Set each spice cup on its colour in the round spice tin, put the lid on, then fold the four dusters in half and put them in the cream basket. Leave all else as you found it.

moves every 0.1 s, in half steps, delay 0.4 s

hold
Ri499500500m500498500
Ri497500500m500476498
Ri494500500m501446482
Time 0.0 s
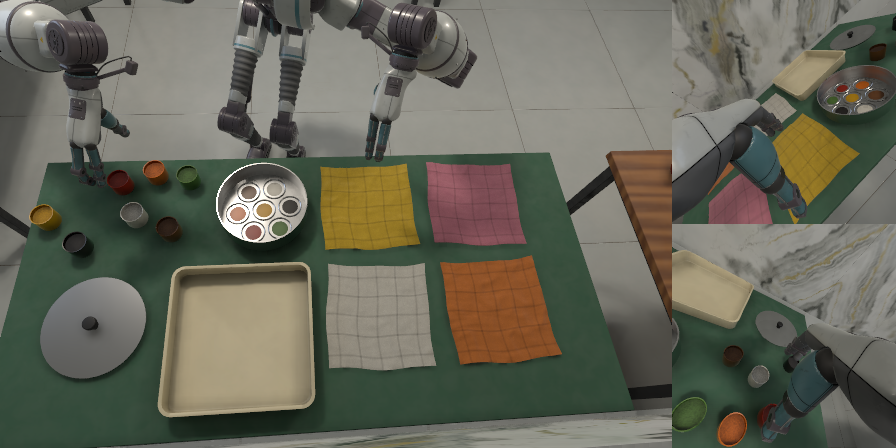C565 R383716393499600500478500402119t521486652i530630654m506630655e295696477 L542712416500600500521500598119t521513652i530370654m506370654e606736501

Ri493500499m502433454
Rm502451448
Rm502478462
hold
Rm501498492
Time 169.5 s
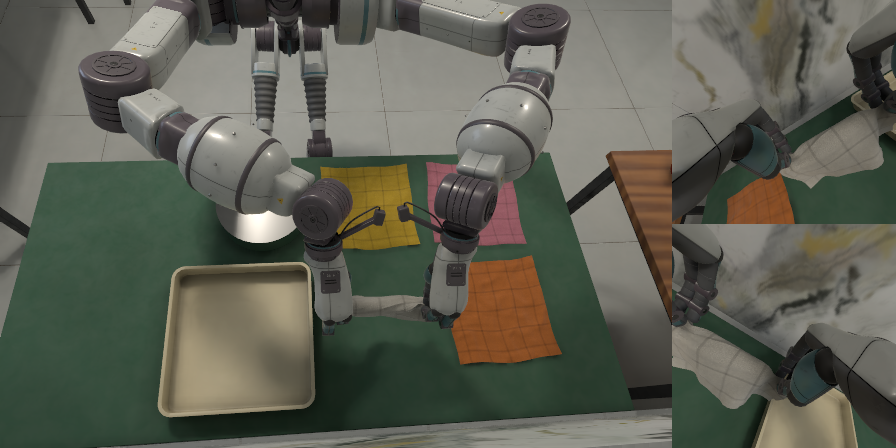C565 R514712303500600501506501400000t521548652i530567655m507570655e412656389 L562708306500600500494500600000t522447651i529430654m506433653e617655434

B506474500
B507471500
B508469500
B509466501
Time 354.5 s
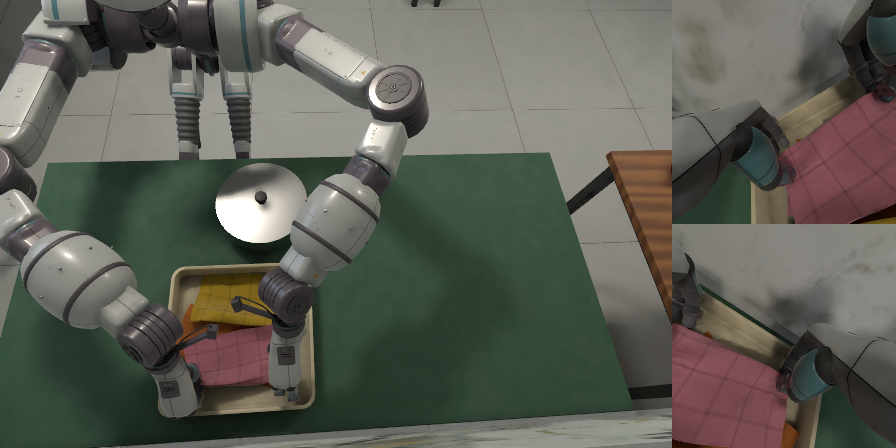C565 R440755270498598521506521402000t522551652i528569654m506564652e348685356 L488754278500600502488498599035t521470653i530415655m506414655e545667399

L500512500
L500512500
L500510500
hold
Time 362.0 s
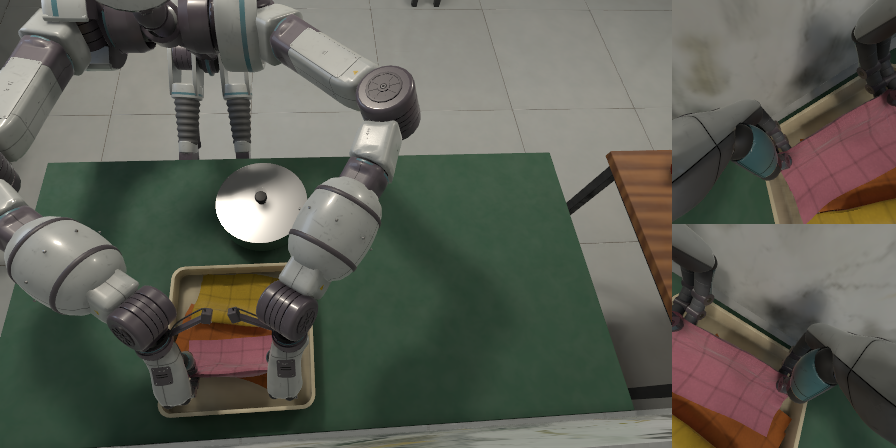C565 R439745274499598520506520402000t522551652i528569654m506564652e344680357 L489744277499598520492480598000t523449651i530430654m506432653e539664394

R501512488 L502514487504500501500
R500514490503500500500 L501514488503500500500
R500514490503500500500 L500512490503500500500
R500512493 L500510493503500500500
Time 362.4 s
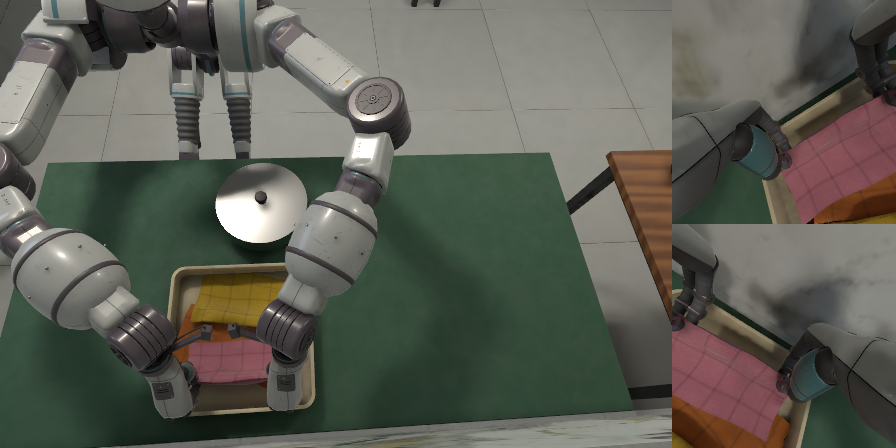C565 R440749271498597526506526404000t522551652i528569654m506564652e350682356 L489747274499597526494474596000t523449651i530430654m506432653e534667389

R501506496502500501500 L501508496
R500502497
hold
R500500500
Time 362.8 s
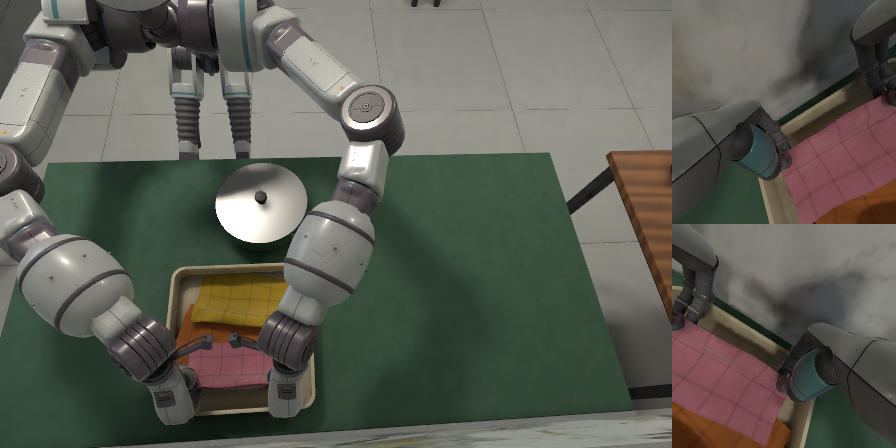C565 R440751268498596529506529404000t522551652i528569654m506564652e353684356 L489750271498596528494472596000t523449651i530430654m506432653e531669386

hold
hold
R500496500 L500498500
R500492503 L500492503
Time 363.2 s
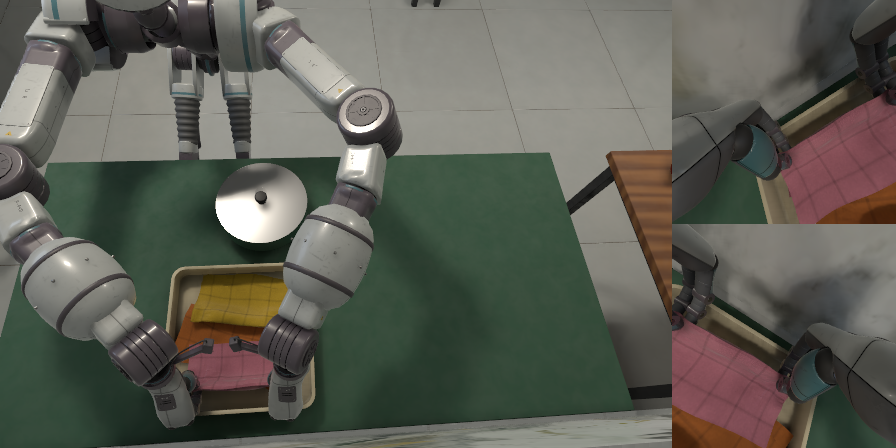C565 R440752268498596529506529405000t522551652i528569654m506564652e354685356 L489751271498596529494471595000t523449651i530430654m506432653e530670386

R500486507498500499500 L500486507
R500480510497500500500 L500480510497500500500
R499474512496500499500 L499476512496500499500
R498474513496500499500 L500472513496500499500
R498472513 L500472513496500499500
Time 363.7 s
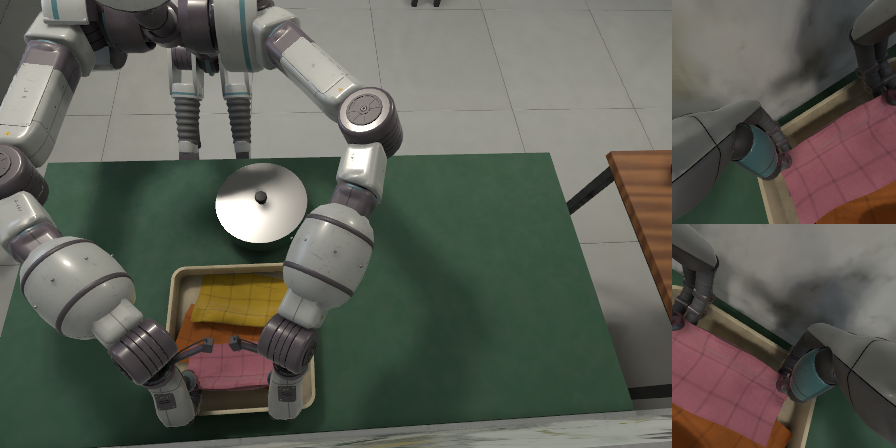C565 R440751268498596529506529405000t522551652i528569654m506564652e354684356 L489750271498596529494471596000t523449651i530430654m506432653e531669386

R500472513497500500500e484476505 L499472512497500500500
R500470513496500499500 L499472514497500500500
R499470514496500499500 L501470516496500499500
R499466517496500499500 L501468518494500501500
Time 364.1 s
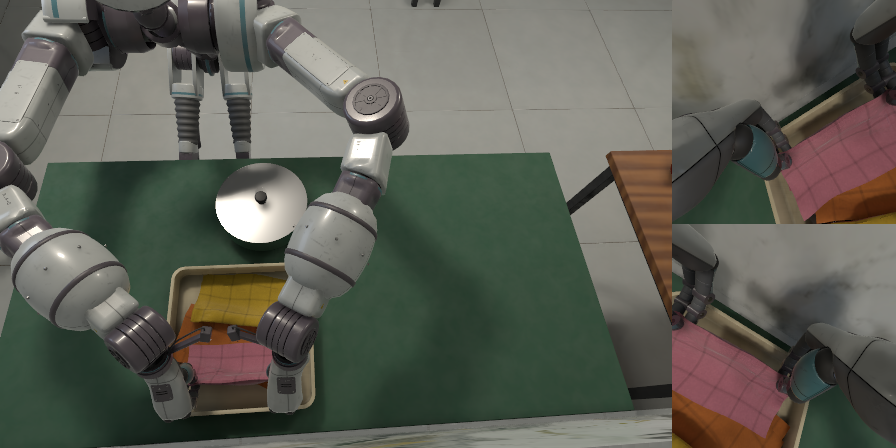C565 R440746271498597526506526404000t522551652i528569654m506564652e350681356 L489744273499597526494474596000t523449651i530430654m506432653e533666389

R501464521494500501500 L500464520494500501500
R502464527493500500500 L502462524493500500500
R504462528493500500500 L502460527493500500500
R502458527493500500500e478466509 L503460530493500500500
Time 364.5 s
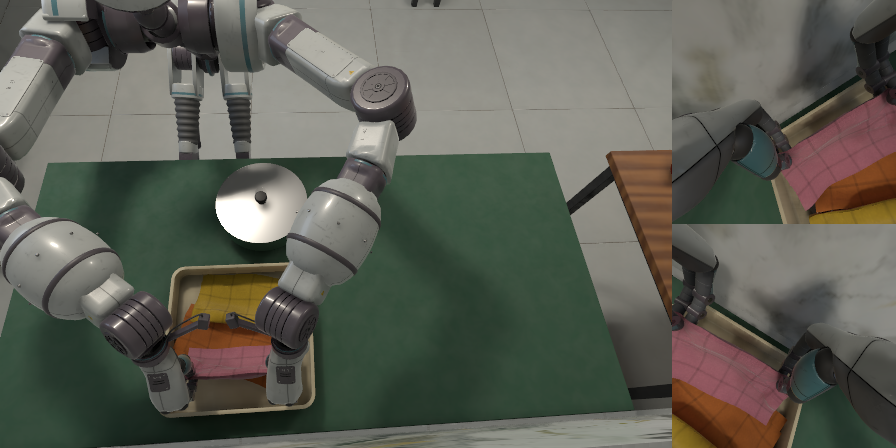C565 R439739273499597523506523403000t522551652i528569654m506564652e346677357 L489738276499597523494477597000t523449651i530430654m506432653e537662393

R504458528493500500500 L504458528493500500500e527490533
R504460528493500500500 L504460528493500500500
R505462529493500500500 L504460528493500500500
R507462528493500500500 L507462528493500500500
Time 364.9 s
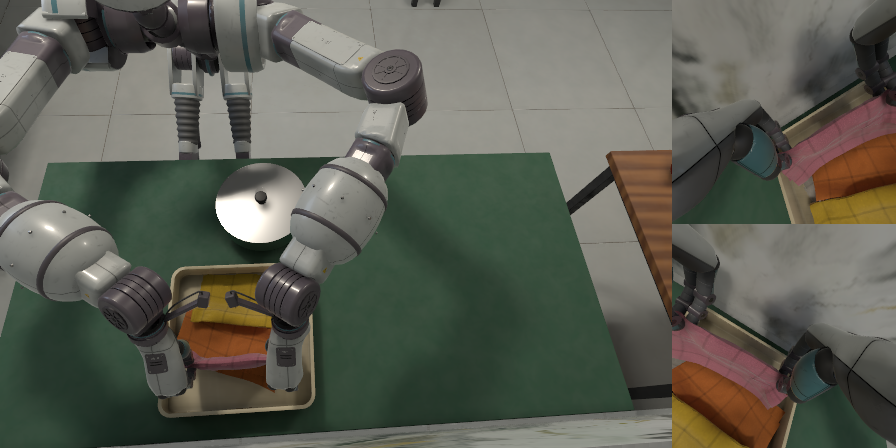C565 R440731279499599517506517402000t522551652i528569654m506564652e342672358 L490730282499599517493483598000t523449651i530430654m506432653e542658399

R511466528493500500500 L512466527493500500500
R524474528493500500500 L524474528493500500500
R535478527492500501500e518476503 L535480527492500501500
R547486528492500501500e526478502 L547488528492500501500
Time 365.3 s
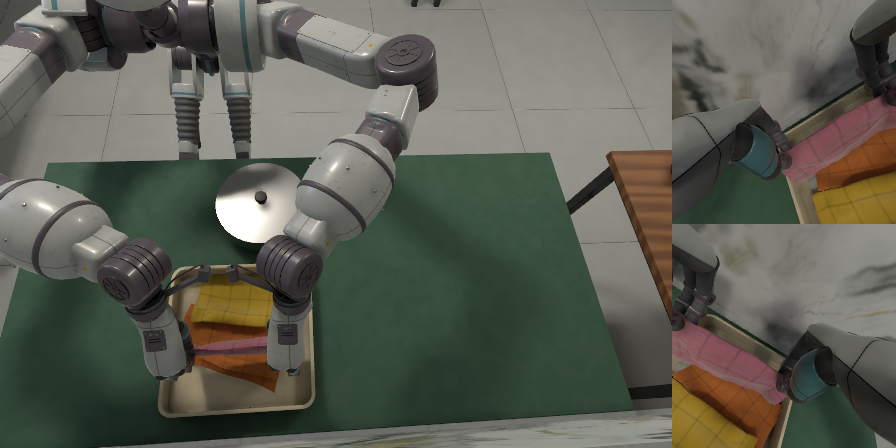C565 R441722284500599511506511401000t522551652i528569654m506564652e337666360 L491721287500599511493489599000t523449651i530430654m506432653e548655406

R554492528493500500500e533486500 L554492528493500500500
R555494530493500500500e540492497 L554494528493500500500
R551494526493500500500e536490499 L551494526493500500500
R532494517 L531494516
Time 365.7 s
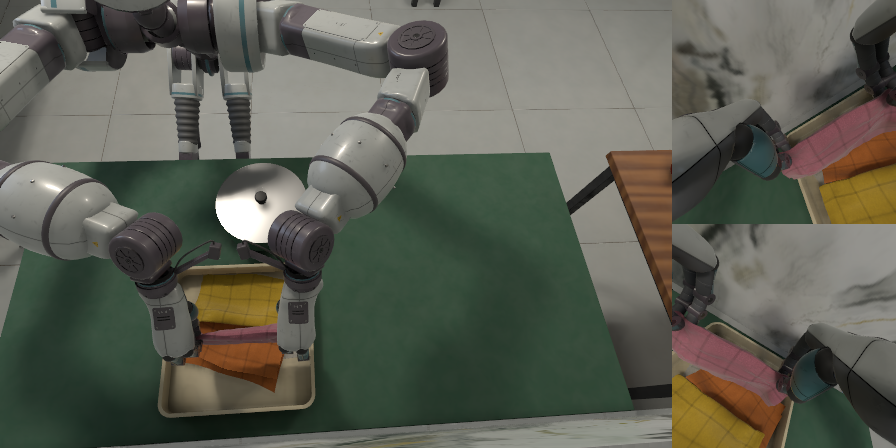C565 R447717290500600504506504400000t522551652i528569654m506564652e338661361 L496715293500600504493496600000t523449651i530430654m506432653e554654415

L511500506
R498502499500500500500
hold
hold
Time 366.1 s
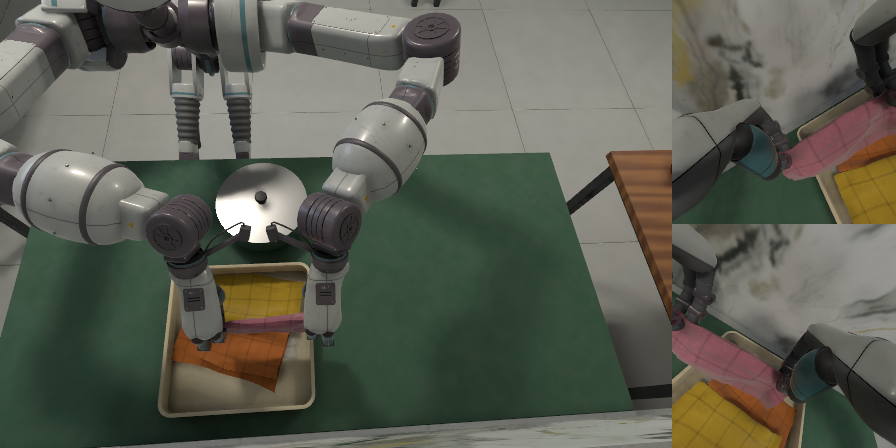C565 R458715296500600499507499400000t522551652i528569654m506564652e345658360 L508714298500600498493502600000t523449651i530430654m506432653e562657426

hold
L503498502
R502498501
hold
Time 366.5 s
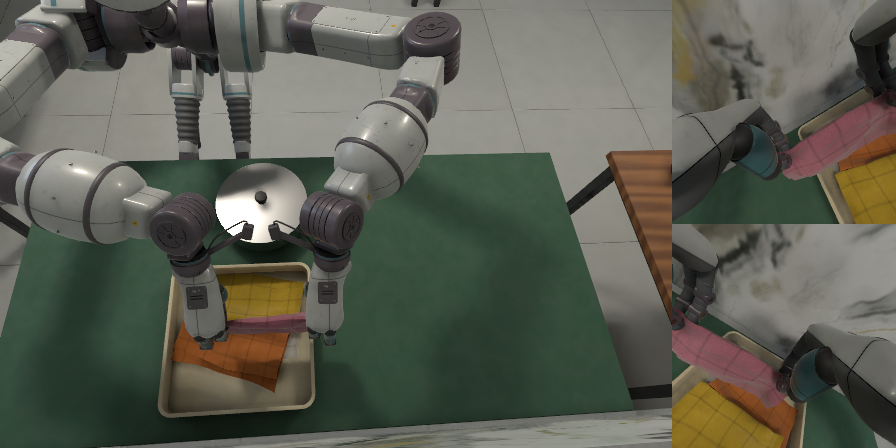C565 R458716296500600499506499400000t522551652i528569654m506564652e346658360 L508714298500600499493501600000t523449651i530430654m506432653e563658427

hold
hold
hold
hold
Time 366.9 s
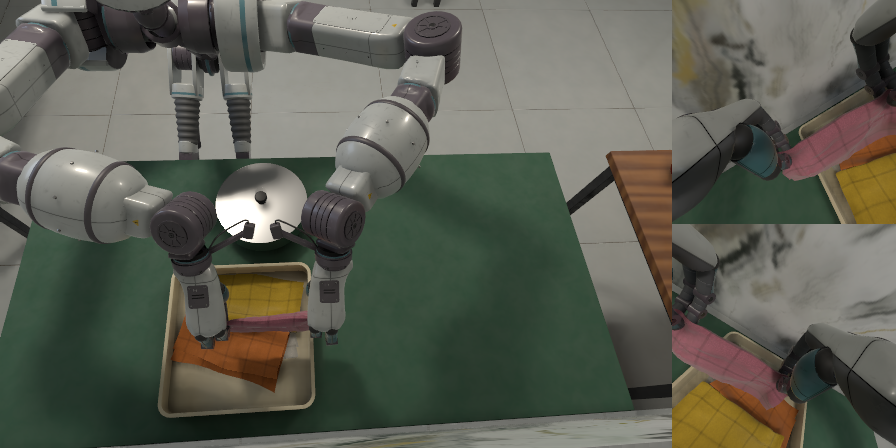C565 R459715296500600499507499400000t522551652i528569654m506564652e347658360 L508714299500600499493501600000t523449651i530430654m506432653e563658427

hold
R523498513496500499500 L523498513496500499500
R546496525493500500500 L546496525493500500500
R560494530492500501500 L560494530492500501500
R561492529492500501500e548488504 L561492529492502501500
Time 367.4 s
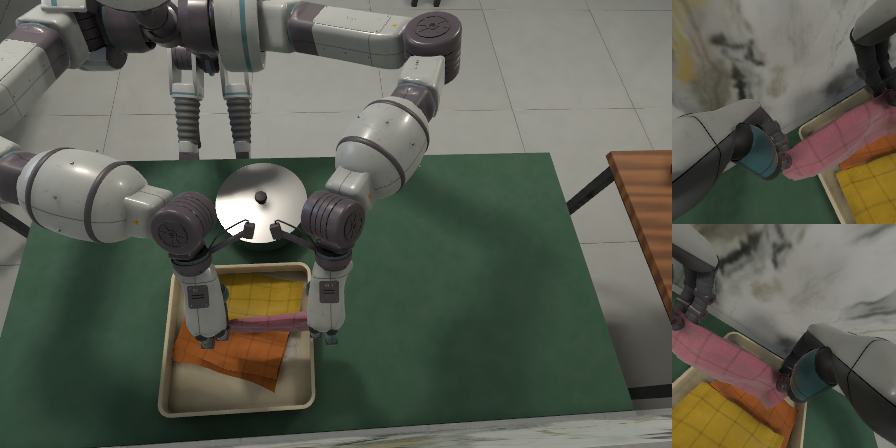C565 R459715296500600499507499400000t522551652i528569654m506564652e347658360 L508714299500600499493501600000t523449651i530430654m506432653e563658427

R559498525493500500500e549488505 L557496524493502500500
R558500519493500500500e552492504 L557498521493500500500
R559500518493500500500e558498504 L562500517493500500500
R564502518493500500500e558496506 L565500517493500500500
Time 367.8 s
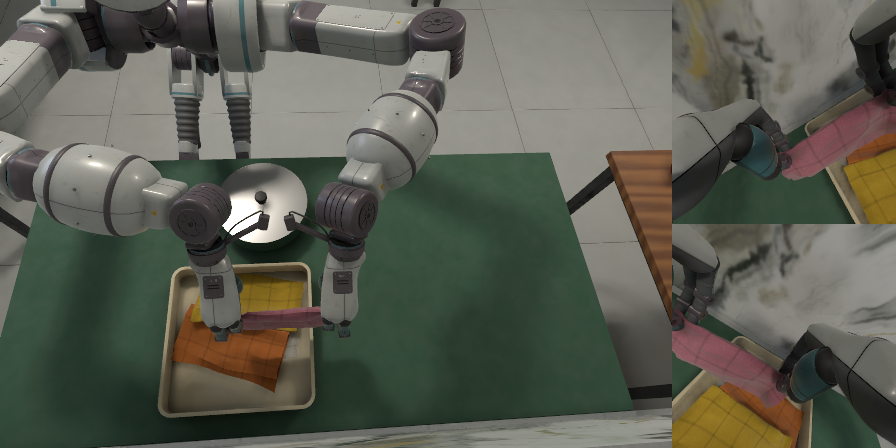C565 R467714300500600495507494400000t522551652i528569654m506564652e352657360 L516713303501600494493506600000t523449651i530430654m506432653e567661435

R567504518493500500500 L567504518493500500500
R567500518493500500500e558518504 L565500517493500500500
R564504518493500500500e555548497 L565504517494500498500
R563504516493500500500e558558496 L563502516494500498500
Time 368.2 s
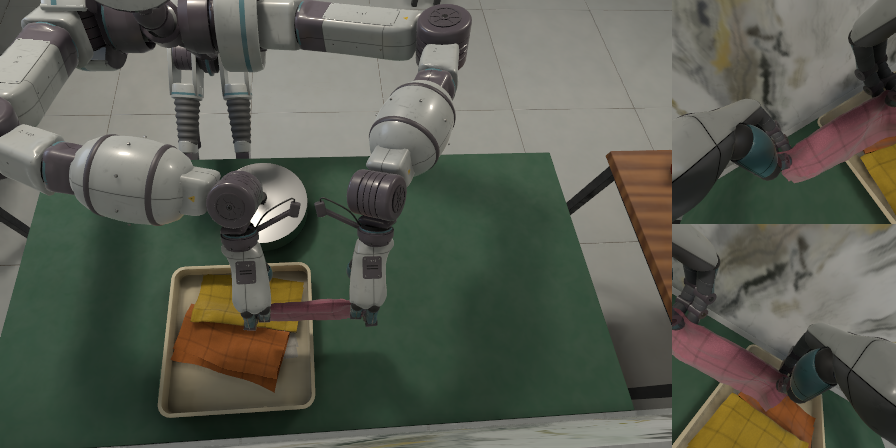C565 R479714304500599489507489401000t522551652i528569654m506564652e364656361 L529712307501599489494511599000t523449651i530430654m506432653e573667446

R562504514493500500500e558540504 L563502516494498501500
R563502516493500500500e556516512 L563502516493498500500
R564504518493500500500e562504517 L564504518493500500500
R562504517493500500500 L562502517493500500500
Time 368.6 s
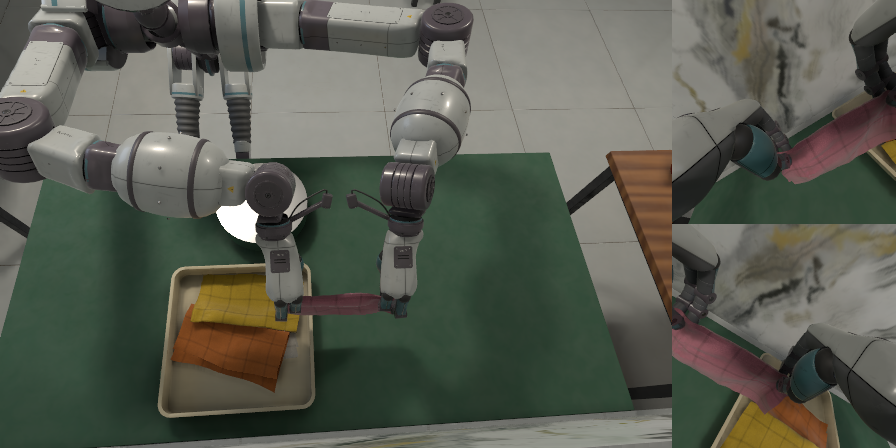C565 R494714308501599484507484402000t522551652i528569654m506564652e377660362 L544713311502599484494516598000t523449651i530430654m506432652e576673455

R556510515493500500500 L557506514493500500500
R547516511493500500500 L548514509494500498500
R540520507494500498500e537526511 L541520506496500499500e502510511
R533522503494500498500e531540506 L534522505496500499500e504514518
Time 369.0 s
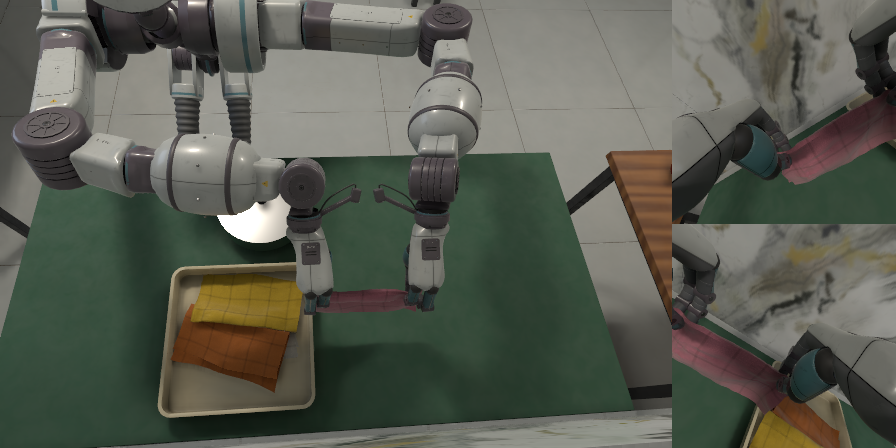C565 R508715311501598479507479402000t522551652i528569654m506564652e390665364 L557713314502598479494521598000t523449651i530430654m506432652e578679463

R529526502494500498500e528536506 L530524503493500500500e502520517
R529528502493500500500 L529528505
R528524503 L528524503496500499500
R522520504496500499500 L523518503496500499500
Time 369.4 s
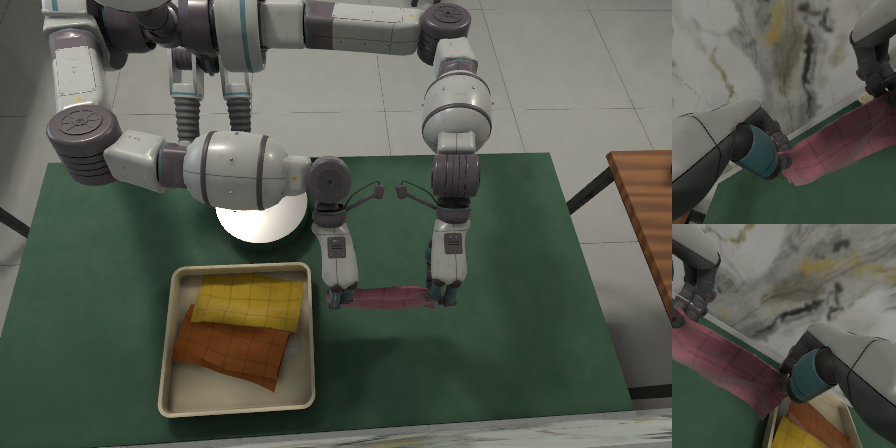C565 R519717313501597475506475403000t522551652i528569654m506564652e401669367 L569716316502597475494525597000t523449651i530430654m506432652e579682468

R513514502 L516516502496500499500
R507508500497500500500e509522502 L509510502
R504504501e504518501
hold
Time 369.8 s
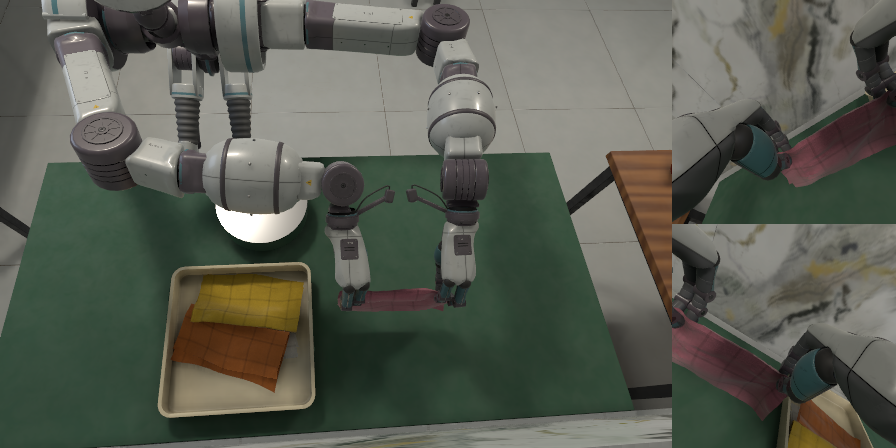C565 R525723314502596471506471404000t522551652i528569654m506564652e407675369 L575721316502596471494529596000t523449651i530430654m506432652e580686471

hold
L500500500
hold
hold
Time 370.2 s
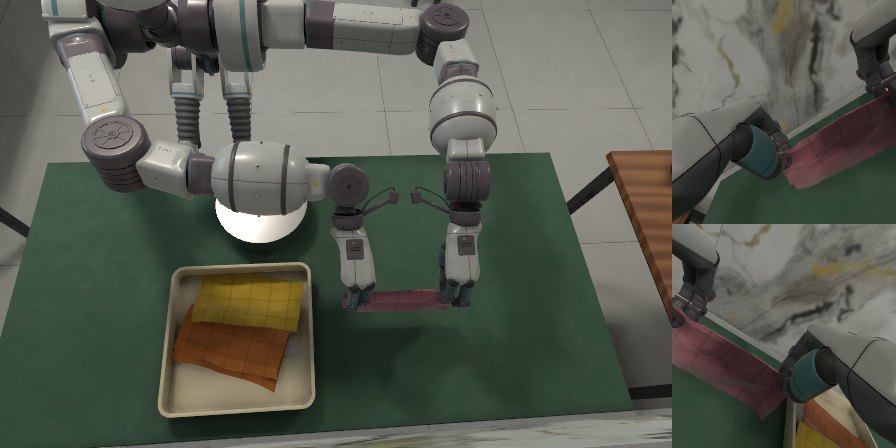C565 R528725314502595470506470405000t522551652i528569654m506564652e410678369 L577723317503595469494531595000t523449651i530430654m506432652e580686472

R498500499 L498500499
R497500498 L497500498
hold
hold
hold
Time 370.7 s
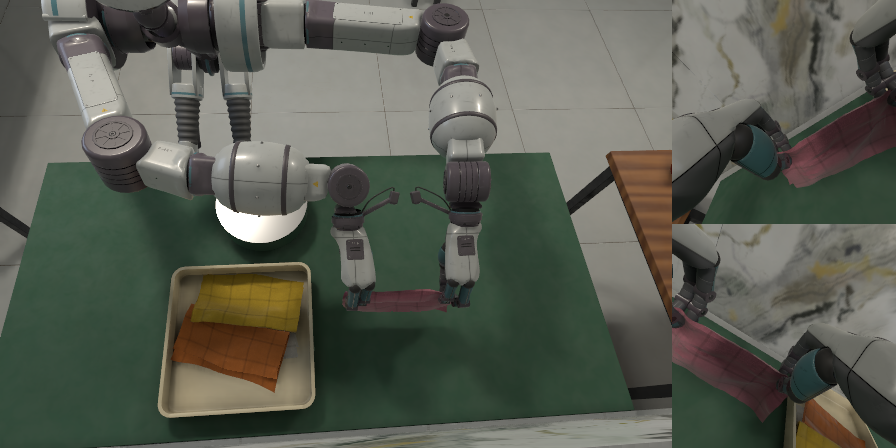C565 R528725314502595469506469405000t522551652i528569654m506564652e410678370 L577723317503595469494531595000t523449651i530430654m506432652e580686472

hold
R500506500503500500500 L500506500502500501500
R501514498 L500512500504500501500
R500520497506500499500 L501520498507500500500
R500524497509500502500 L501524498509500502500
R500526497510500500500 L500526497509500502500
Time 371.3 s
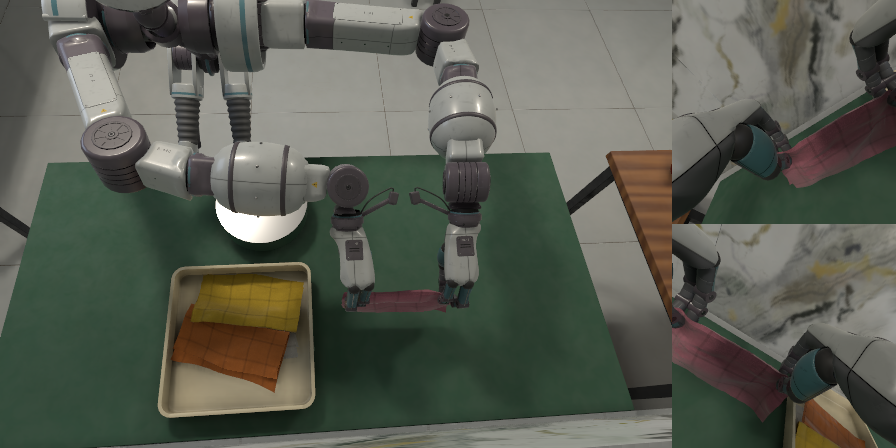C565 R527725314502595469506469405000t522551652i528569654m506564652e409678369 L577723316503595469494531595000t523449651i530430654m506432652e580686472

R500526500510500500500 L500526497508500499500
R498526499509500502500 L501526498508500499500
R500524500507500500500e504508501 L500526500509500502500
R501520498507500500500 L500522500509500502500
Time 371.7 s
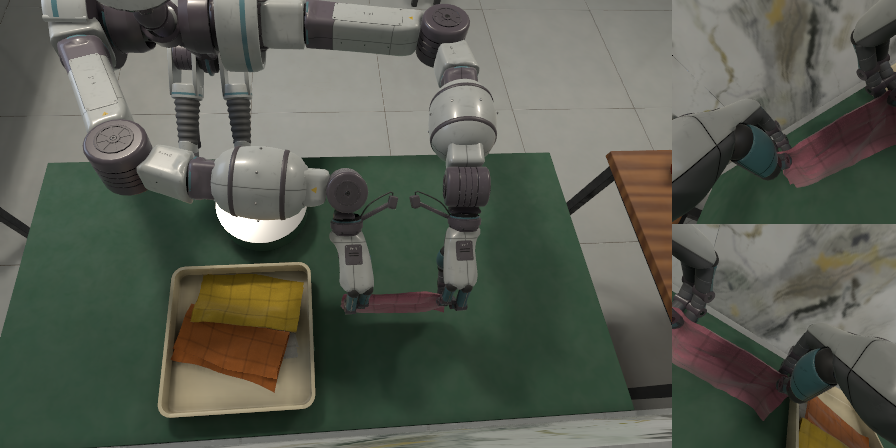C565 R527729313501596474506474404000t522551652i528569654m506564652e409681369 L577727316502597474494526596000t523449651i530430654m506432652e580685470

R501514498506500499500 L501516498507500500500
R500508500 L500508497506500499500t501484494i499513495m500503499
L500504500506500499500t500498499i499504498m500498501
L500500500504500501500t499509502i500496500m500494502
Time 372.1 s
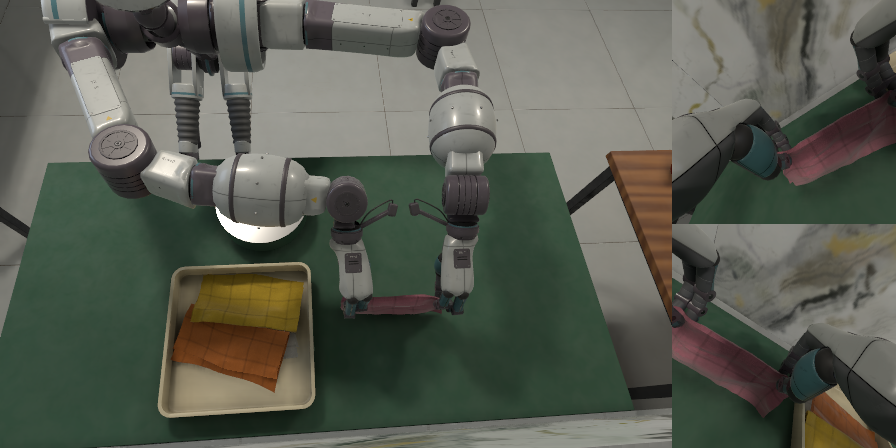C565 R527735314501598480506480402000t522551652i528569654m506564652e410684369 L577733316501598480494520598000t523449651i530430654m506432652e579684467

R500500500 L500502500504500501500i500497501m500495502
L500504500t499512502i500493501m500492501
L500504500503500500500t499505501i500498501m500498501
L500504500503500500500t500505500i500496500m500496500
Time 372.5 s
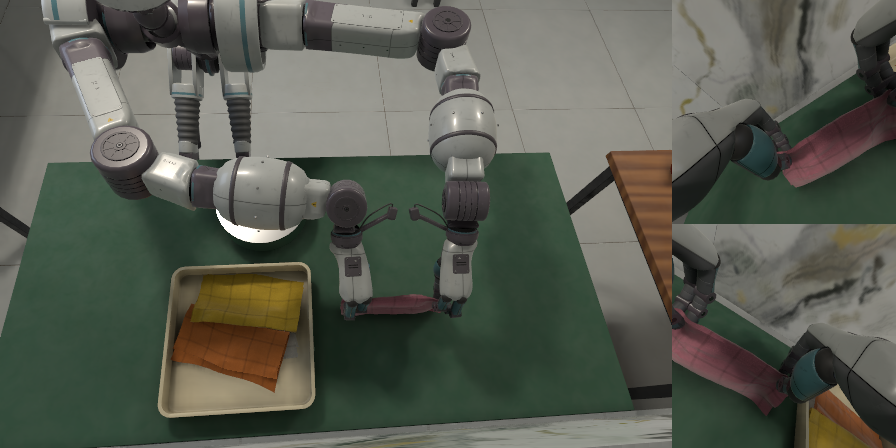C565 R527737314501599483506483402000t522551652i528569654m506564652e410685369 L577735316501599485494515599000t522449651i530430654m506432653e579683464

L498504499503500500500t500501500i500499500m500499500
L500504497503500500500t500503500i500496500m500496500
L501504498503500500500t500501500i500499500m500499500
L500504500503500500500t500504500i500496500m500496500
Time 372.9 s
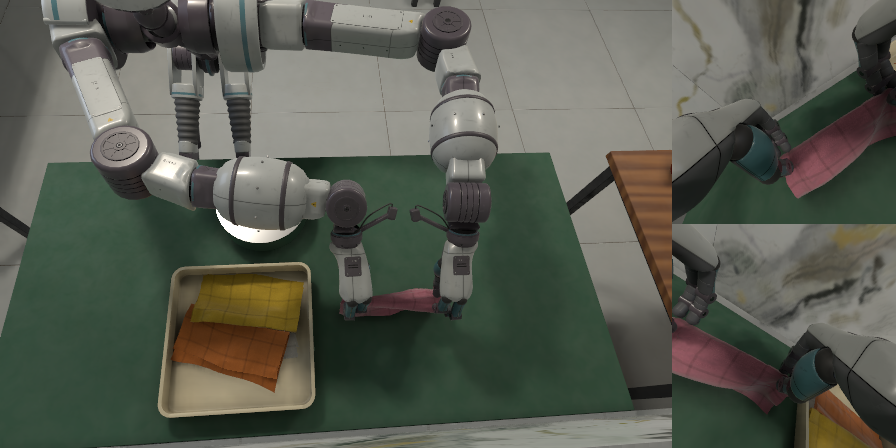C565 R527737314501598483506483402000t522551652i528569654m506564652e410685369 L577736316501599487494513599015t521460653i530425655m506424655e579682463

L500504500502500501500t500501500i500499500m500499500
L500502500502500501500t500504500i500496500m500496500
Lt500506500i500494500m500494500
L500500500t500507500i500493500m500493500
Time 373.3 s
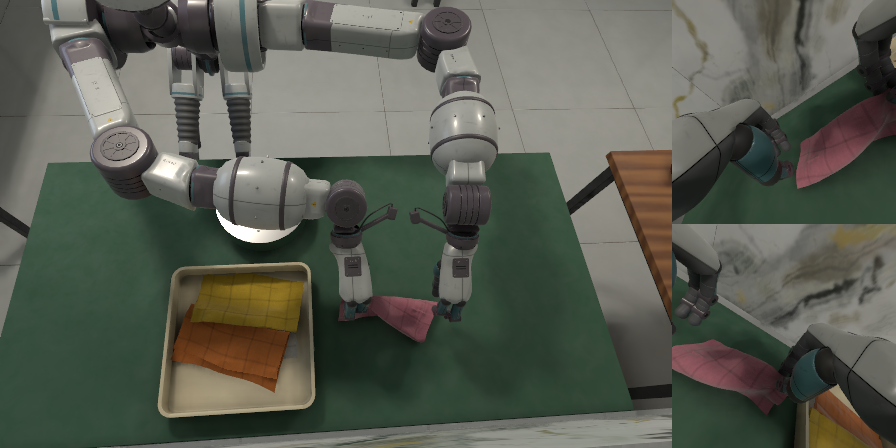C565 R527737314501598483506483402000t522551652i528569654m506564652e410685369 L577737316501599490494510599020t521462653i530422655m506421655e579681462

hold
Lm500498500
hold
L500500497503500500500
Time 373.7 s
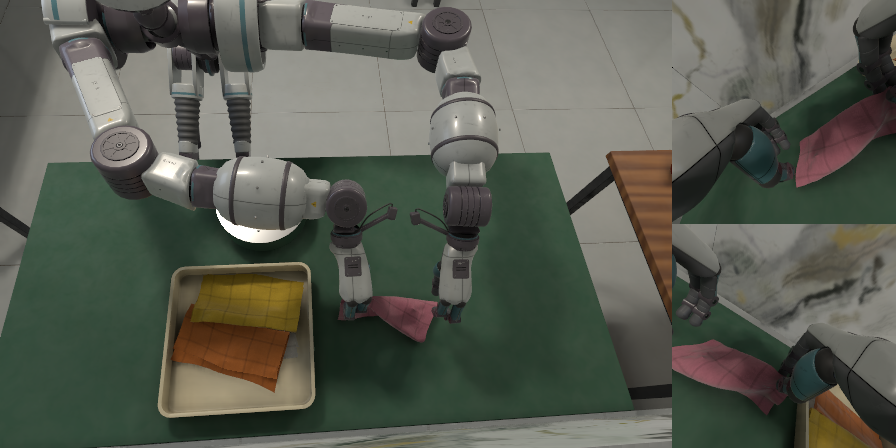C565 R527737314501598483506483402000t522551652i528569654m506564652e410685369 L577738316501600491494509599028t521466653i530418655m506418655e579681461

L494502491507504500500
L489506482510510500500t500499500i500501500m500501500
L483508469516516499500e485478441
L478510463521520499500e478476423
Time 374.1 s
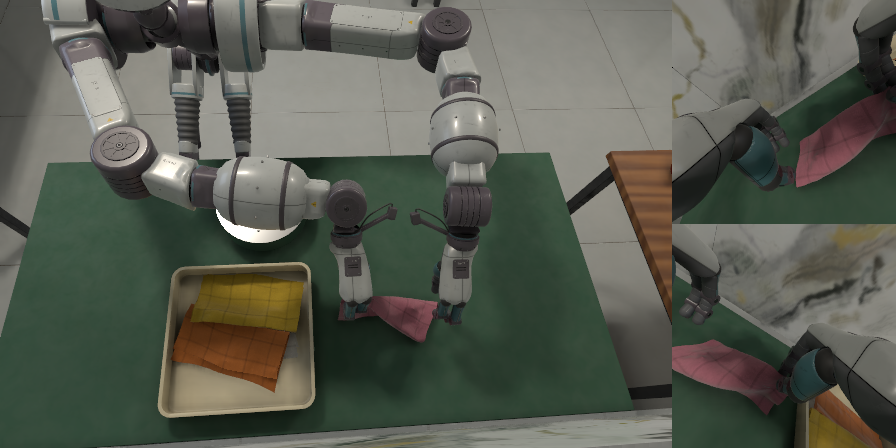C565 R527737314501598483506483402000t522551652i528569654m506564652e410685369 L577738316501600491494509599037t521471653i530413655m506413655e579681461

L475510461524522498500i500501500m500501500
L475510461524524498500t500499500
L475510461522524497500m500501500
L475510461521522496500i500501500
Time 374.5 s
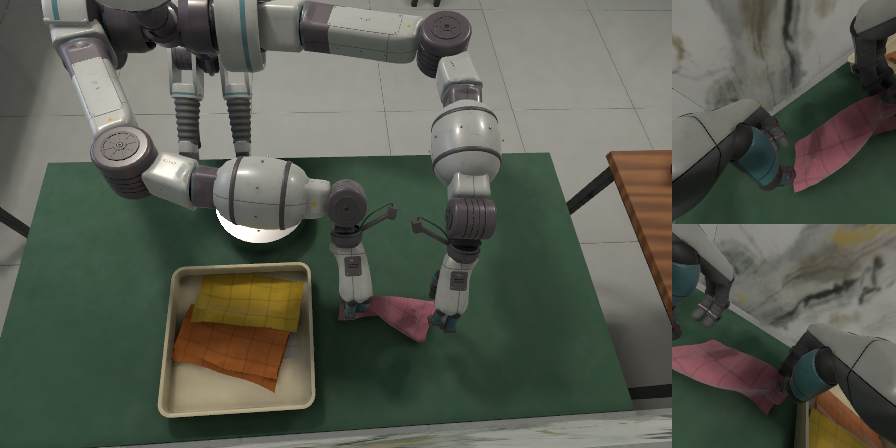C565 R527737314501598483506483402000t522551652i528569654m506564652e410685369 L574739312501600501503499600036t521470653i530414655m506414655e577678453

L475510461522520494500m500501500
L477512465520520493500
L481516475514514495500
L490522487507508498500t500499500i500501500
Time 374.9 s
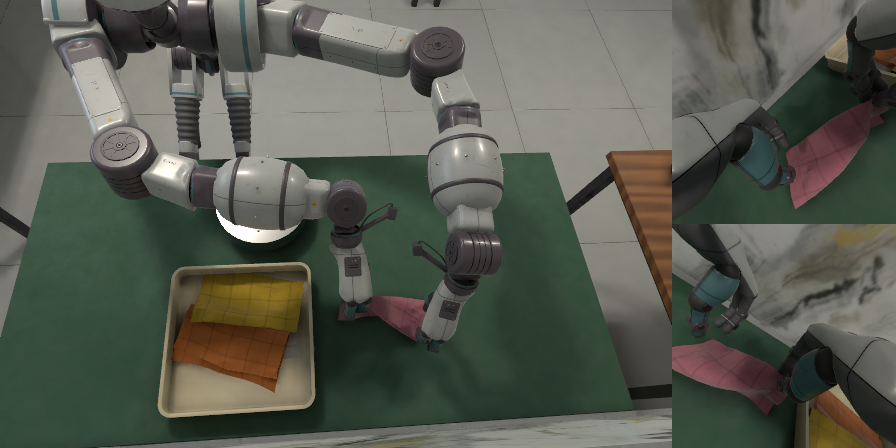C565 R527737314501598483506483402000t522551652i528569654m506564652e410685369 L569741304504598518520482596034t521469653i530415655m506415655e569672434

L498526496504502498500
L500524497504500498500
L500526497
L500528497m500501500
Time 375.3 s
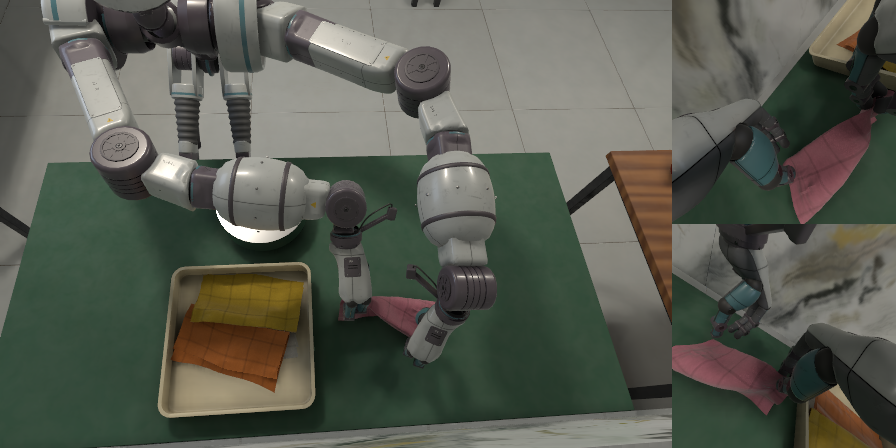C565 R527737313501598483506483402000t522551652i528569654m506564652e410685369 L564745298510595529531469590033t521469653i530415655m506415655e560671417

L501526498501500498500
L500524500
L500520503
L502514507
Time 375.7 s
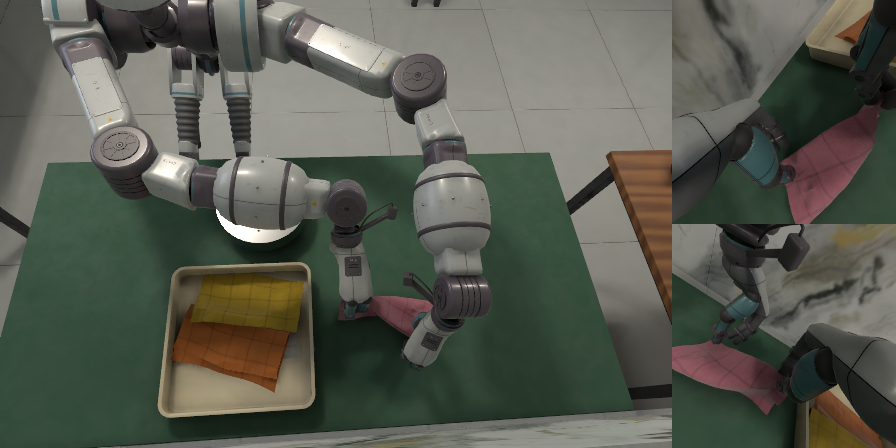C565 R527737314501598483506483402000t522551652i528569654m506564652e410685369 L564750298511594531531467589032t521468653i530416655m506415655e558673414

L504508508
L503506510
L504506511
L504504511499500502500t500499500
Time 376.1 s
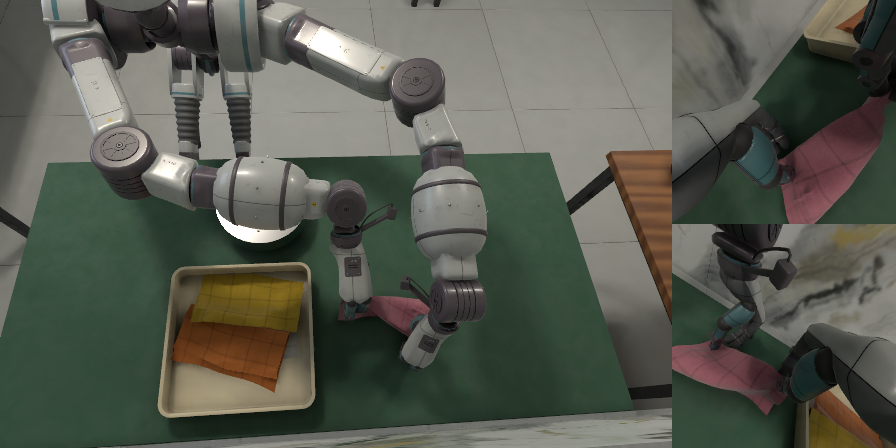C565 R527737314501598483506483402000t522551652i528569654m506564652e410685369 L564755298512594532531466589032t521468653i530416655m506416655e558675413

L503502512
L503500512497500500500
L505500514497500500500
L505500514
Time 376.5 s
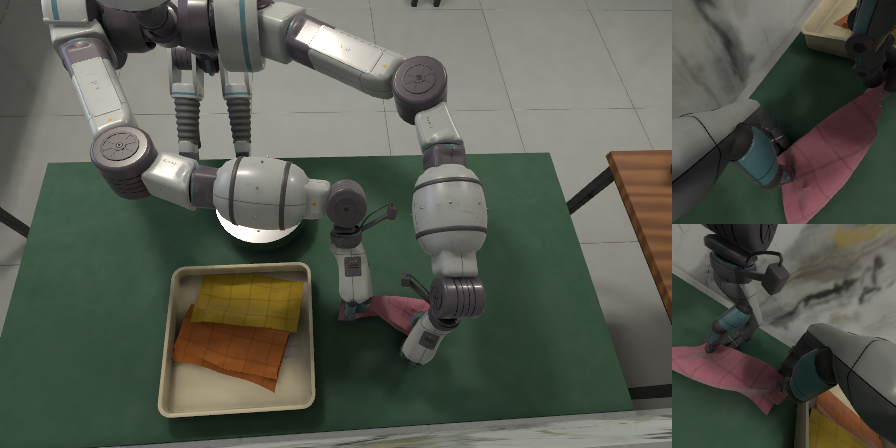C565 R527737314501598483506483402000t522551652i528569654m506564652e410685369 L565756300512594532531466589032t521468653i530416655m506416655e559675415

L503500510499500502500
L502500507
hold
L502500501
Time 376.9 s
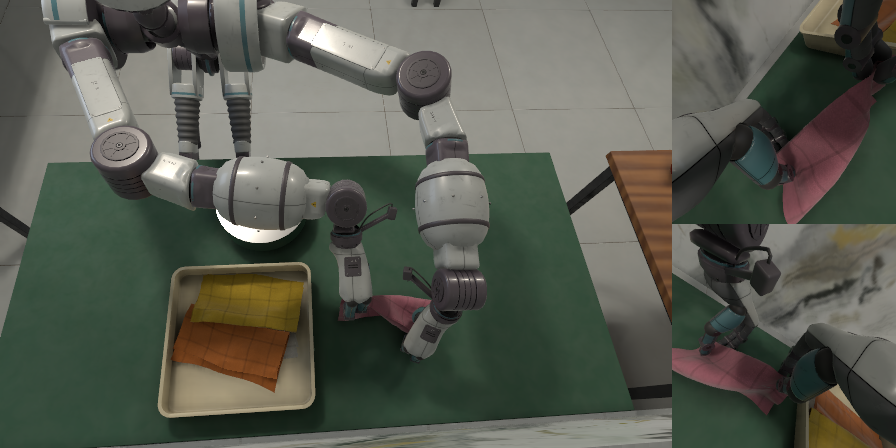C565 R527737314501598483506483402000t522551652i528569654m506564652e410685369 L566756303511595530531468589031t521468653i530416655m506416655e562675418

hold
hold
L500500500497500500500t500498500i500502500m500502500
L498500499496500502500t500495499i500504499
L498500499496500502500t501485496i500510497m500505498
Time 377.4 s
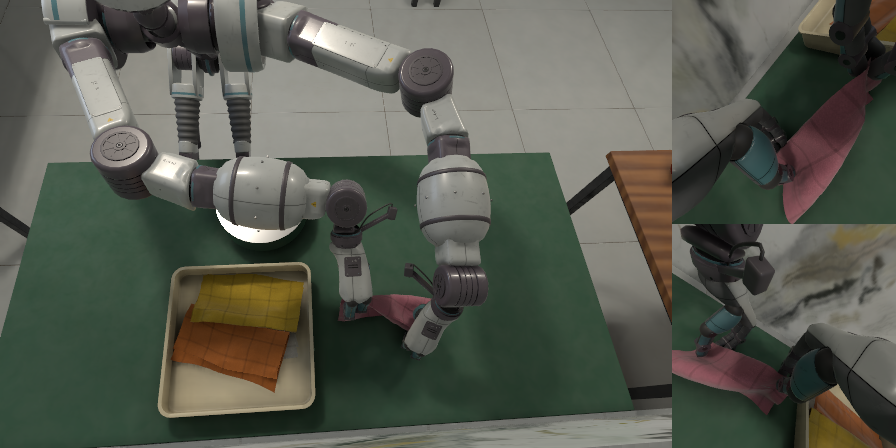C565 R527737314501598483506483402000t522551652i528569654m506564652e410685369 L566757304511595530531468590031t521468653i530416655m506416655e563675420

L498502499496500502500t502476492i500516495m500508497
Lt503475492i499516495m500509497
L501500498497500500500
L501500498496500502500t501488496i500509498m500505499
L500500500496500502500t502487495i500511497m500505499
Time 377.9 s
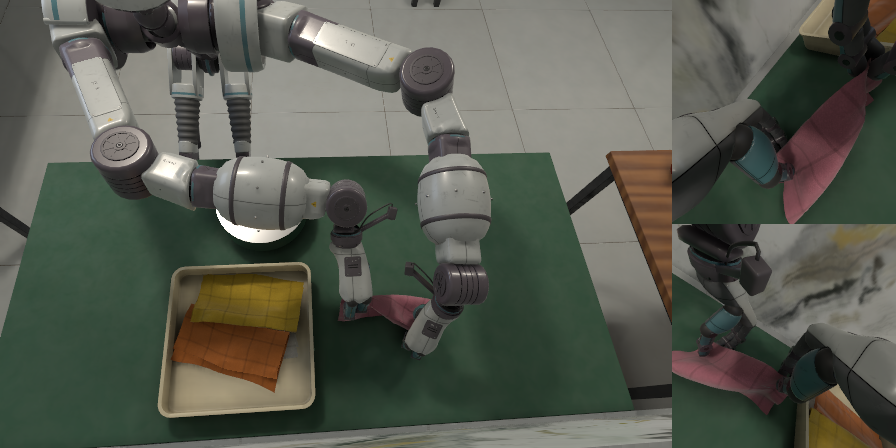C565 R527737314501598483506483402000t522551652i528569654m506564652e410685369 L566757304510596528532471590022t522462652i530421654m506419654e564675421

L500502500496500502500t502486495i500512496
L500502497494500501500t502485494i500513495m501505499
Lt502484494i500514495m501505499
L498500499497500500500
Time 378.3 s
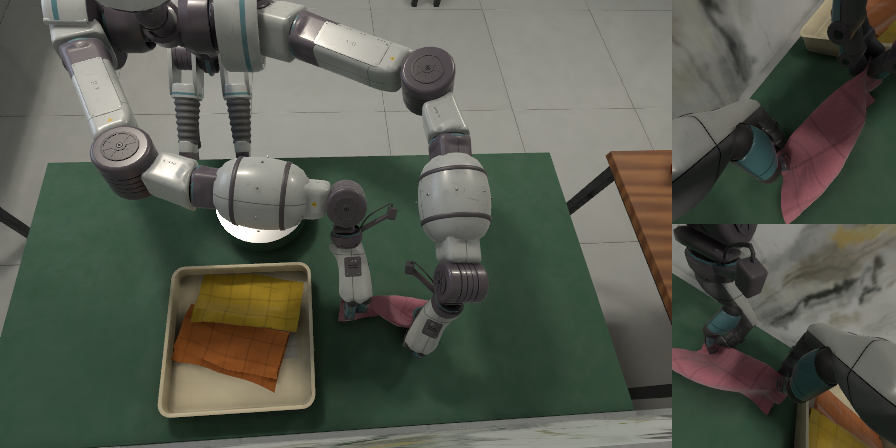C565 R527737314501598483506483402000t522551652i528569654m506564652e410685369 L566757303509596525532473591000t522448649i529429652m506426652e564676423

L498500499496500502500t501483494i499515495m500505499
L498500499496500502500
Lt501482493i499516494m500505498
Li499517494m500506498
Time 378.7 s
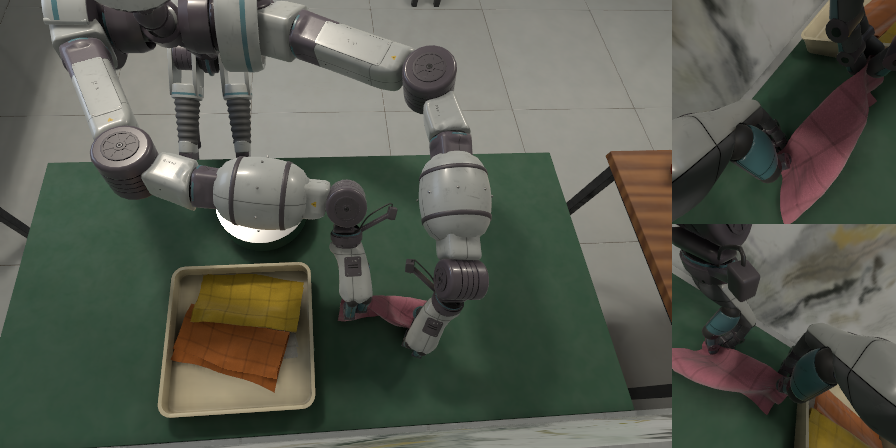C565 R527737314501598483506483402000t522551652i528569654m506564652e410685369 L566757303508597522532476592000t523448649i530428653m506429652e565676424

hold
Lt501481492i499518493
hold
Lt502480492m500506498
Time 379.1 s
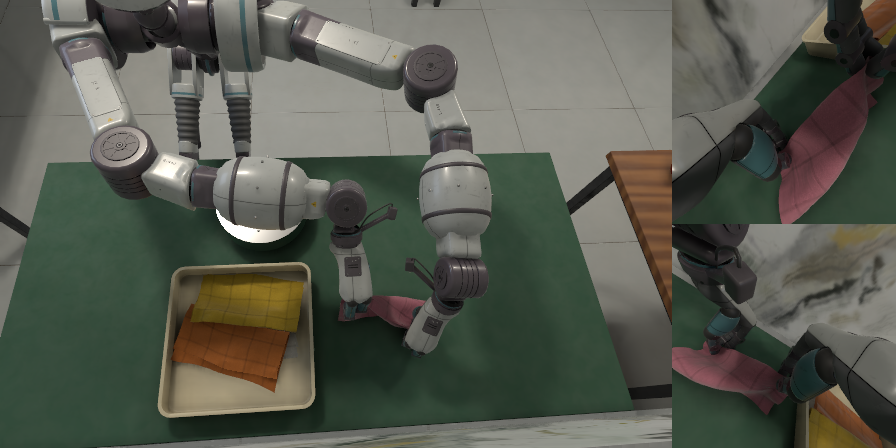C565 R527737314501598483506483402000t522551652i528569654m506564652e410685369 L566757303507598520532479592000t523448650i530428654m506431652e566677425

Li500518493
hold
Lt502479491i499519492
Lm501506497
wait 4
L502498501
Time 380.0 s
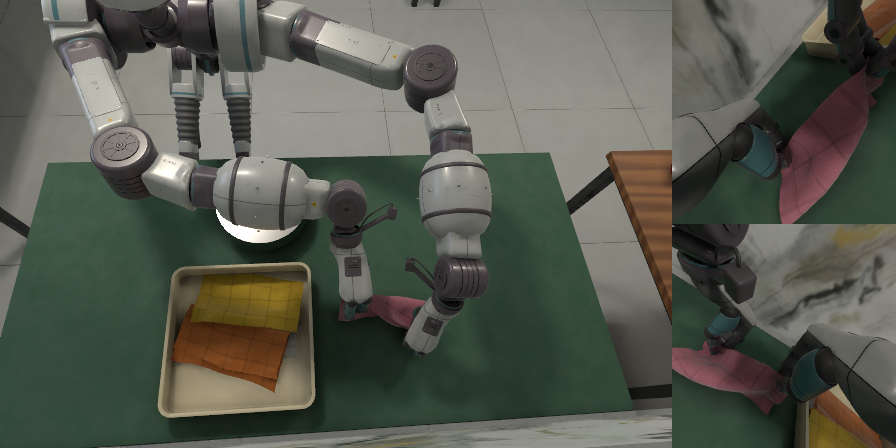C565 R527737314501598483506483402000t522551652i528569654m506564652e410685369 L566757303507598520532479592000t523447650i529428654m506432653e566677425

R500498500502498501500 L502496501499498502500
L504490501
R500498500503500500500 L506486502497496500500
R500498500503500500500 L506482502
R498498499504498501500 L506480502497496500500
R500496500504498501500 L506478502497494500500
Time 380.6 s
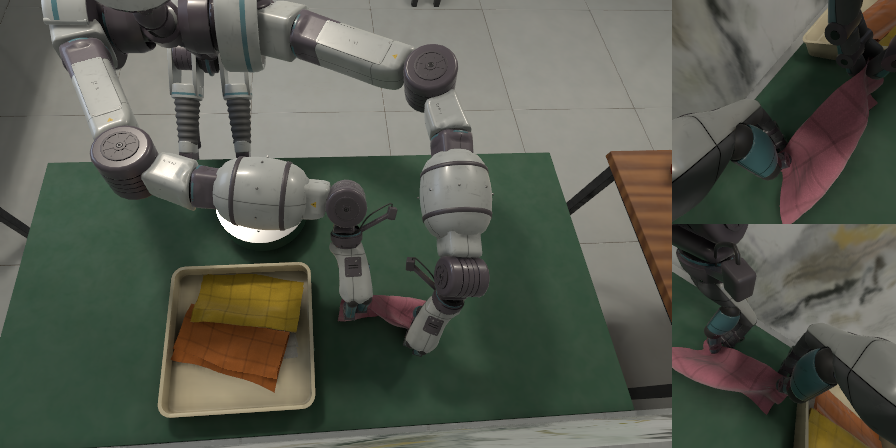C565 R527737314501599483507483402000t522551652i528569654m506564652e410685369 L566757303507598520532479593000t523447650i528428654m506432653e566677426

R500496497 L508478503497494500500
R501494498503498500500 L508476503497494500500
R500494497506498499500 L508474506497494500500
R500490497507498500500 L508470509497492500500
